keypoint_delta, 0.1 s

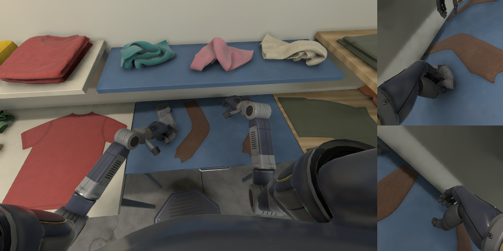R 203 591 461, -5 98 20, -24 -20 95, 45, tips 15 17 125, 21 77 126, 4 77 125, -13 77 121, -28 79 109. L -124 644 330, 9 99 11, -60 14 -79, 8, tips 15 -34 125, 21 -57 126, 4 -58 125, -12 -58 122, -28 -57 109. Base. Head -10 58. Camera 1464, 0 85 53, 100 0 0

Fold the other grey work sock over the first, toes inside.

R500500500t500500500i500500500m500500500r500500500l500500500 L501503503505500504495502491t500492499i500501499m500505500r500505500l501505500 B500500500
